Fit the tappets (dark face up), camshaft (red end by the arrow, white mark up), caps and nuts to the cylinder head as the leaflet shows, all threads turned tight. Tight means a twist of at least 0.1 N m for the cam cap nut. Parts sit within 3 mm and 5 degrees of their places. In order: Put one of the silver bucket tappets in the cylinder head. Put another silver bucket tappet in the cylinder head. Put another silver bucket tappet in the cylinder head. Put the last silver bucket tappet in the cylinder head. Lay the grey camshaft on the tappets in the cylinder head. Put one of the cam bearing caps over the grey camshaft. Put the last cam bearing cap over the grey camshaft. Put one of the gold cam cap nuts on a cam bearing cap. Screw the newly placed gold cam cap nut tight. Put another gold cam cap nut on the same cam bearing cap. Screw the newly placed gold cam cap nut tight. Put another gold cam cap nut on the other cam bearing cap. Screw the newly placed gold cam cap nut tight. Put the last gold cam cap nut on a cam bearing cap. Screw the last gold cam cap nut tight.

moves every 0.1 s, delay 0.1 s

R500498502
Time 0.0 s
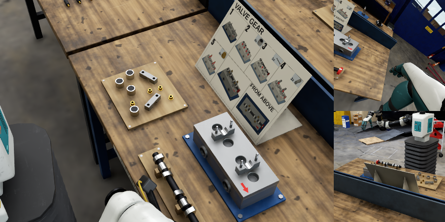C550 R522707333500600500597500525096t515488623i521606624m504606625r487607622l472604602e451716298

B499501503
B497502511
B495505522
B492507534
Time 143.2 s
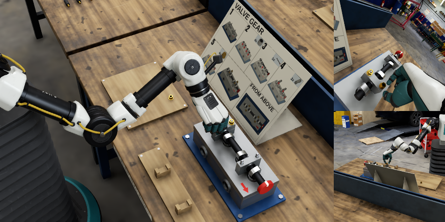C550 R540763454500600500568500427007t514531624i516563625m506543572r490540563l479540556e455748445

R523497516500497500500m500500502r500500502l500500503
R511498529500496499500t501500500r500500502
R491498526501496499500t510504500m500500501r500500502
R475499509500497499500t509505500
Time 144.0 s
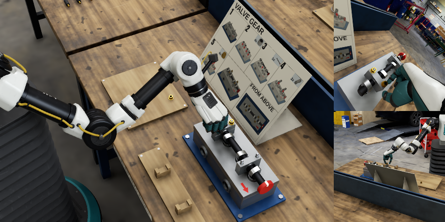C550 R540763454500600500574500433009t516530624i516564625m506543574r490540566l478540559e454749442

R523497518500497500500
R510499532500497500500i500500501
R489499526500496499500t508503500
R475499507500497500500t507505500
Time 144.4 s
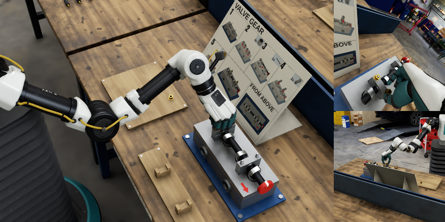C550 R544763462500600500577500436009t514529624i515563626m506543574r490540566l478540559e456746451

R476499482500497500500t502501500
R489497469500497500500t500501500i500499499
R506498473499497501500t499500500
R522497495500497500500i499496498
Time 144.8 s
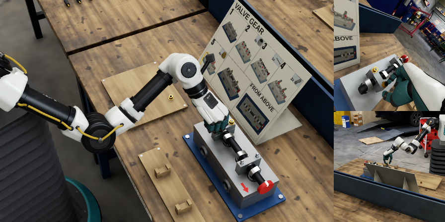C550 R540763455500600500580500439008t516531624i516564626m506543574r490540566l478540559e453750441

R521497520500497500500i500499500
R507499533500497500500
R487499526500496499500t508502500i500501500
R475499505500497499500t508504500
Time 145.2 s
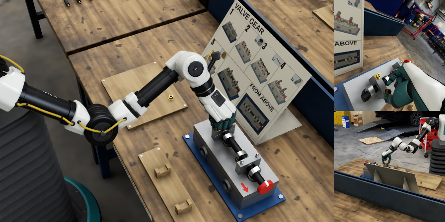C550 R545762461500600501582500443010t512529625i516563625m506543574r490540566l478540559e456746447

R477499480500497500500t502501500
R491498468500497500500
R509498474499497501500t499500500i499494499
R523497497500497500500i499495500
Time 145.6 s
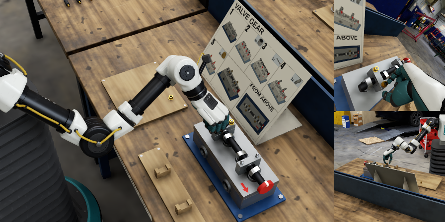C550 R540763455500600500585500447009t516530625i515565625m506543574r490540566l478540559e452750438

R520497522500497500500i499498500
R504499534500497500500
R485499524500496499500t508503500
R474499502500497500500t507505499i500501500
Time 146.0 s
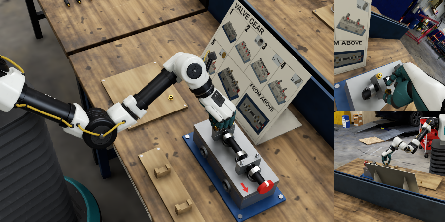C550 R544763462500600500587500451009t514529625i515563625m506543574r490540566l478540559e454748445

R479499478500497500500t501501500
R494498467500497500500
R512498475499497501500i499494499
R523497500500497500500i500495499
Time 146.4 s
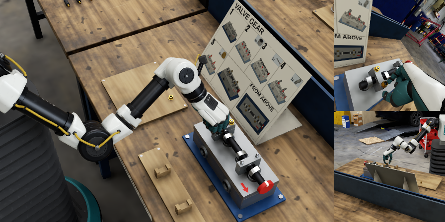C550 R541763454500600500589500455009t515530625i515565626m506543574r490540566l478540559e453749433

R517497525500497500500i500499500
R501499534500497500500
R483498523500496499500t508502500
R474499500500497500500t507505499
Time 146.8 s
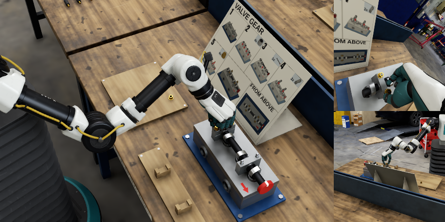C550 R543763463500600500591500459010t514529625i516564626m506543574r490540566l478540559e454749442

R482499476500497500500t502501500
R498498467500497500500t499500500
R514499477499498501500i498493498
R523497503500497500500t499500500
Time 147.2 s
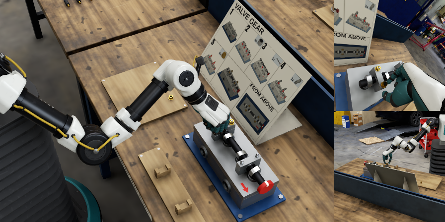C550 R542763453500600500593500463009t515530624i515564626m506543574r490540566l478540559e453749430

R515497527500497500500i500499500
R498498535500497500500
R481498521501496499500t508502500
R474499497500497499500t508505500
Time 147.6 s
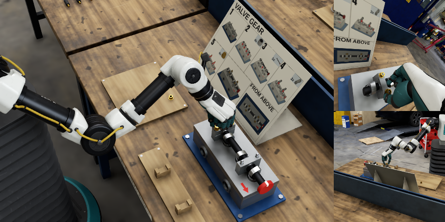C550 R543763463500600500595500467009t514529625i515563626m506543574r490540566l478540559e453749440

R483499474500497500500t502501500
R498498466500497500500
R503499469t499500500
Ri499496499
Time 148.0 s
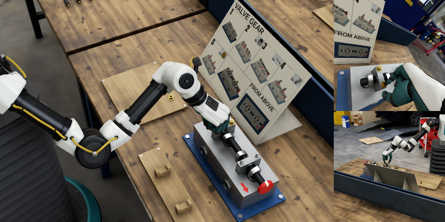C550 R541763453500600500596500471009t516530625i516564626m506543574r490540566l478540559e452748424

Rt499500500
hold
hold
hold
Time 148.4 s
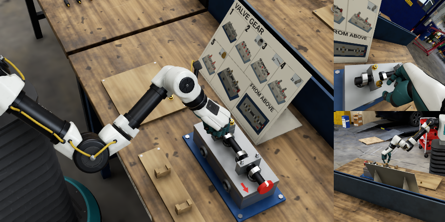C550 R540763453500600500596500471008t515530625i515563625m506543574r490540566l478540559e452748424

R512500507500499500500
R522500517500497500500
R514500529
R495498532500497500500
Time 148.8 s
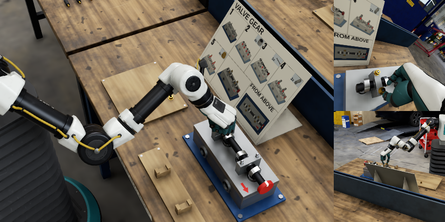C550 R546763457500600500596500473012t507526625i515563625m506543574r490540566l478540559e455747434

R479499518500497500500t509504500
R474498495500497500500t507505499
R486499474500497500500t502501500
R503498468500497500500t500501500
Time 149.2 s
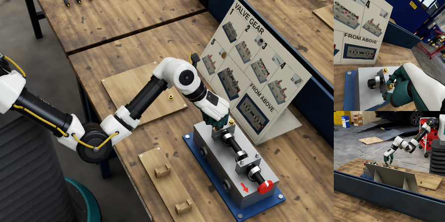C550 R540763460500600501598500478011t516531624i516569627m506543574r490540566l478540559e451750429

R517499480499498501500t499500500
R522497506500498500500t499500500
R511497529500497500500
R493498534500497499500
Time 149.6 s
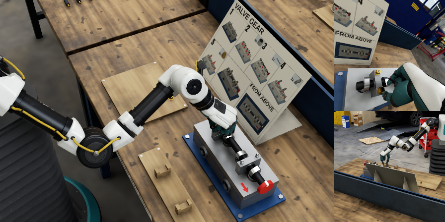C550 R546763457499600500598501481010t508528624i515563625m506543574r490540566l478540559e454747432

R478498518500497499500t508502500
R475499493500497499500t508505500
R487499472500497500500t502501500
R505498468500497500500
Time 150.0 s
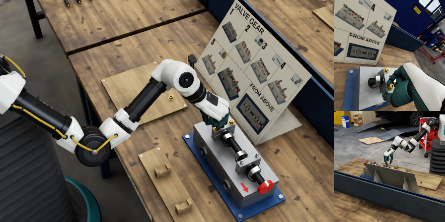C550 R540763460501600501599499486011t516530625i516569627m506543574r490540566l478540559e451749425

R518499482499498501500t499500500
R522497509500498500500
R509498530500497500500
R491498534500497500500
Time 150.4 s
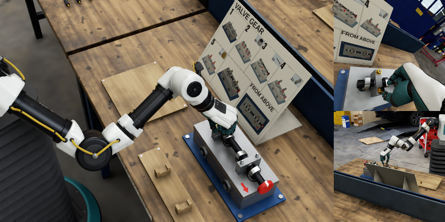C550 R546763457499600500599500488011t508528624i515563625m506543574r490540566l478540559e454747429

R477498516501497499500t507503500
R475498492500498500500t508505499
R489499472500497500500t502501500
R508498469500497500500
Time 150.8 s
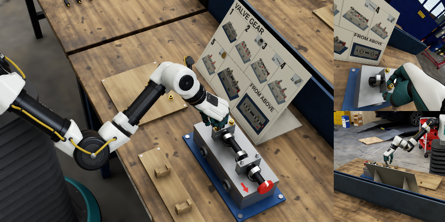C550 R539763460501600501600499493010t516531624i516569627m506543574r490540566l478540559e451748422

R520499483499498501500t499499500
R521497510500498500500
R506498531500497500500
R488498533499497500500
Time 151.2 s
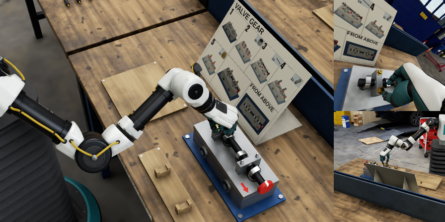C550 R546763457499600500600501496011t508528624i515563625m506543574r490540566l478540559e454746427

R476498514500497499500t507503500
R476498490500497499500t506505500
R492498471500497500500t501502500
R510498470500497501500
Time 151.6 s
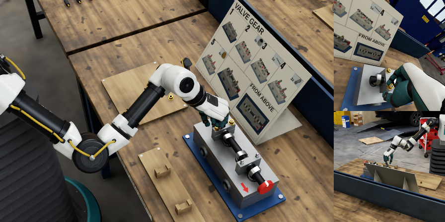C550 R539763460501600500600499500010t515531624i516566626m506543574r490540566l478540559e451748423

R521499485500498501500t499499500
R520498512501498500500
R504497531500497500500
R486498532499497500500
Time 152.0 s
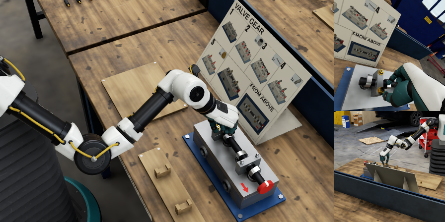C550 R546763458499600500600501504011t508528624i515563625m506543574r490540566l478540559e454745425

R475498512500497499500t508503500
R476498487500498499500t508505500
R493498470500497500500t502502500
R512498471500497500500
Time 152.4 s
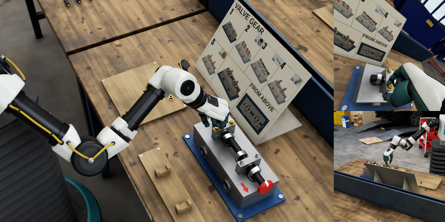C550 R539763459501600501600499509011t516531625i516569627m506543574r490540566l478540559e451745415

R523499487499498501500t499500500
R520498514500498500500
R502498532500497500500
R483498530499497499500
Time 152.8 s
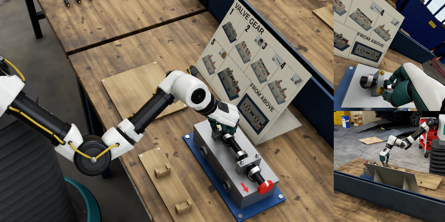C550 R546763458499600500599501511010t508528624i515563625m506543574r490540566l478540559e454745423

R474498511500497499500
R478498487500497500500t507505499
R496498471t501501500
R514498472501497500500
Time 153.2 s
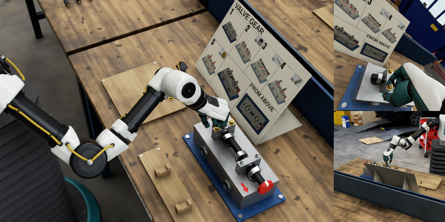C550 R539763459500600501599500516010t516531624i516568627m506543574r490540566l478540559e451743413

R523499488499498500500
R519498515500497500500
R499498533500497500500
R481497530500497500500
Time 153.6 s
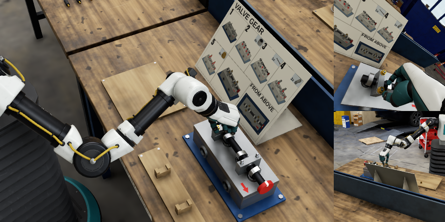C550 R546763457500600500598500519010t512529625i515563625m506543574r490540566l478540559e454743417

R473498509500497499500t507503500
R479498484500498500500t507505499
R498499470500497500500t502501500
R514498473t500500499
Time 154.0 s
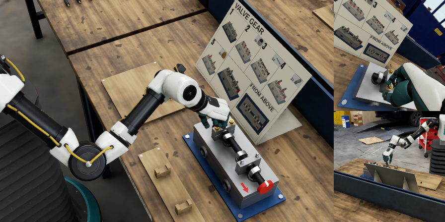C550 R539763459500600501597499524010t516531624i516567626m506543574r490540566l478540559e451742410

R514499487500499496500t499499500i499495499
R502497510502500491500
R494498518502500492500
Ri500501500
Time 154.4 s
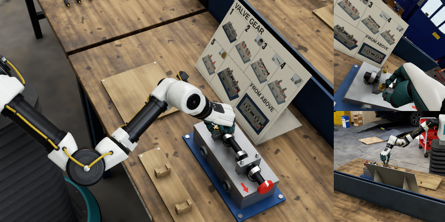C550 R543763457508600502597492524008t515530624i515563626m506543574r490540566l478540559e450742409

Ri500501500
hold
hold
hold
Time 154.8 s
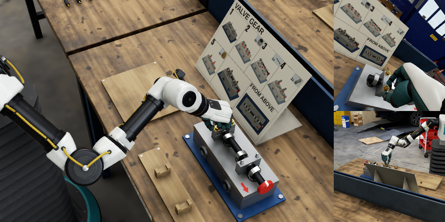C550 R542763458508600502597491524009t515530624i516563625m506543574r490540566l478540559e450742409

R498498500500498500500
R498498500500496500500
R499498500499495500500
R499498500500496500500
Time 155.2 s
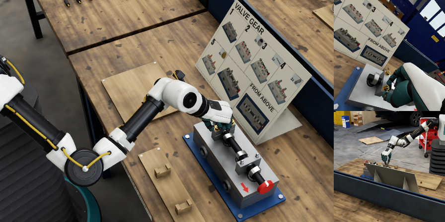C550 R542763458508600503596492527009t515530624i516563625m506543574r490540566l478540559e450742408

hold
R499498500500499499500
hold
hold
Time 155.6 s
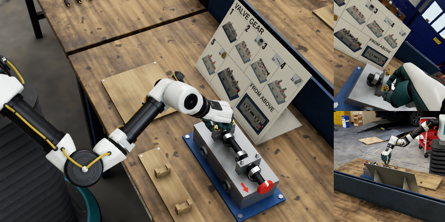C550 R543763458509600502595491530009t515530624i516563625m506543574r490540566l478540559e450741407

hold
Rt500505500i500495500
hold
Rt500505500i501494500
Rt499500500i501494500
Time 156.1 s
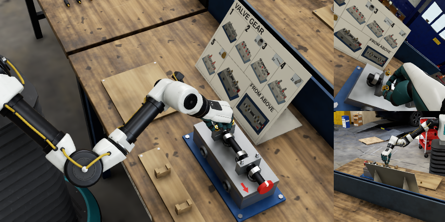C550 R542763458509600503595491530004t515533625i516560626m506543574r490540566l478540559e450741407

Rt500506498i501494498
Rt502517494i503483493m500500497r500500498l501500498
Rt503527489i505474487r500500497
Rt503529487i505473486m500500497l501500497
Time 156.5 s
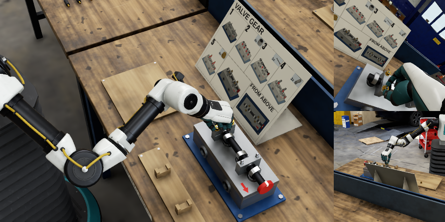C550 R543763458509600502595491530001t516534624i517558625m506544573r490540565l479540558e450741407

R498498501500504500500i505473486m500500497r500500497
R499498501500511500500m500500497r500500497l500500498
R499498501500517500500m500500497l500500498
R499498501500519500500m500500497r500500497l500500498
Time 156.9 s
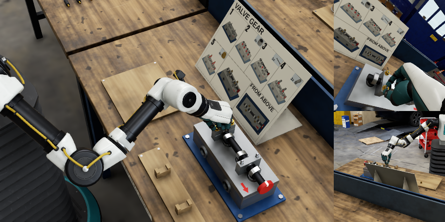C550 R542763458509600502598491519000t515535624i516557625m506544569r490540561l479540555e450744411

R499498501500520500500
R499498501500520500500m500500497r500501497l500501498
R499498500499520500500
R499497500499519500500t507528488m500500497l500501498
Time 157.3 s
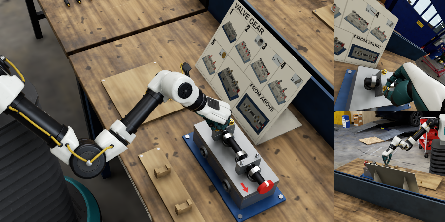C550 R543763458508600500599492493000t512536623i516557625m506544566r490541558l479540553e450749422

R498497500499518500500t509528488r499501498
R498497500500518500500
R498498500500518500500i505474487m500501498l500501499
R498498500500518499500t511528488r500502499
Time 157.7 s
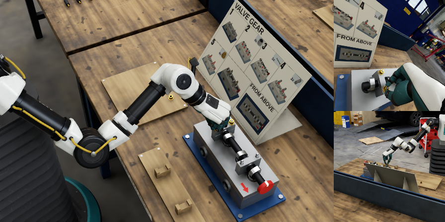C550 R543763458508600498596492472000t510536623i517556625m506544564r490542556l478541551e450751430

R498497500499517499500
R498497499499516500500t514528488
R498497499499516500500
R498497499500515500500
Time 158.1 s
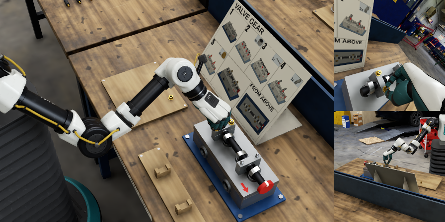C550 R543763458507600496586491450000t509536623i517556625m506545562r490543556l478542551e451751441

R498497499500515500500t516528488i505475488
R498497499500514500500
R498498499499513500500
R497498500499512500500t518529487i505476488
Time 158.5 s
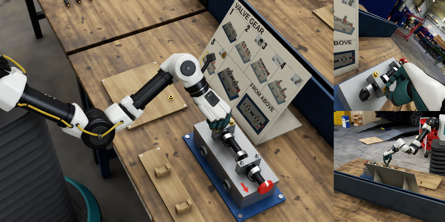C550 R543763458507600495577491436000t509536623i516556625m506545562r490543556l478542551e452750446

R499497503500509499500
R502498504
Rt510527487
hold
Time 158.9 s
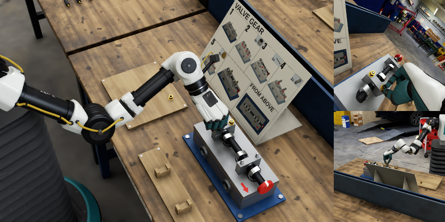C550 R541763457506600493569491428000t515537623i516554624m506545562r490543556l478542551e453749450

hold
R500499501500500500500
hold
hold
Rt502524489i504479489
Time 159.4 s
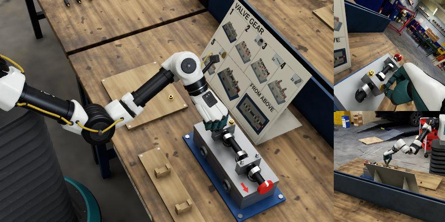C550 R540764456505600492569491428000t517540622i517549622m506545562r490543556l478542551e453750449

hold
hold
hold
Ri504482490
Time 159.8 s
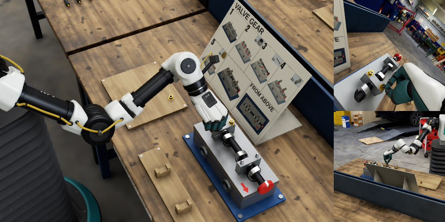C550 R541763456505600492569491428000t512542622i518549623m506545562r490543556l478542551e453749449

R503499506t504515493i503487493m500500502r500499501l500499501
Rt503500498i501502499m500499505r500499502
Rt502486501i499516503m500499509r500498505l501497506
Rt502483502i499519504m500499505r500498509l501498505
Ri499518503
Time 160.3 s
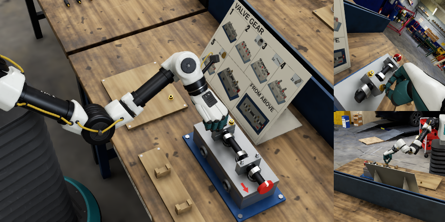C550 R541763457506600492569490428000t513536622i517558624m507544569r490541559l478539554e453749450

Rt501493502i499508501m500500502l500500502
Rt501499501i500501500r500500502l500500502
Rt501502500i500497499m500500504
Ri499497499l501500502
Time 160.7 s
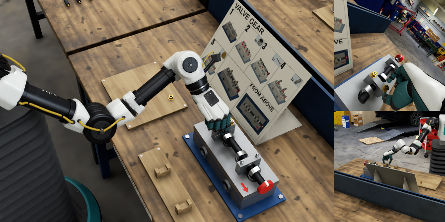C550 R542764457505600492569491428017t514525624i516570626m507544572r490540566l478539558e453749450

hold
Rt500501500i499499500
hold
hold
hold
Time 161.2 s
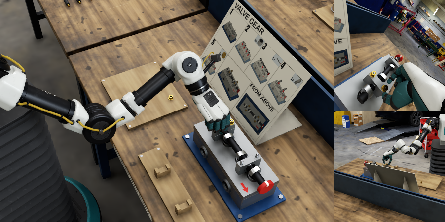C550 R542764457506600493569491428013t515527624i515567626m507544574r490540566l479539559e453749450

hold
R498498499501500500500
R497497499501499499500
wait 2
R499498500
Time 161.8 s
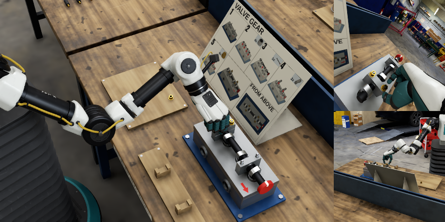C550 R541764457506600493570491429013t515528624i515567626m507544574r490540566l479539559e453750449

hold
R499498501500498500500t500499500i500499500
R501497503500492500500t501507499i501492498m500500499r500500499l500500499
R502497504500485500500t500501501i500499500m500500501r499500500l500500501
R501497503500481500500t501509498i501491497m500500499r500500498l500500499
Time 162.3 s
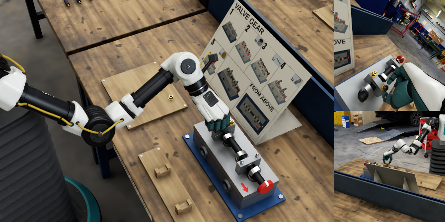C550 R542763458507600494576491436007t515531624i516563625m507543573r490540566l479539559e452750447

R500498501500480500500t500498501i500502501m500500501r500500501l500500501
R499498500500480500500t501508498i501493498m500500499r500500499l500500499
R500497500500480500500t501512496i502490497m500500497r500500497l501500497
R500498500501480500500t501511497i501490497r500500497l501501497
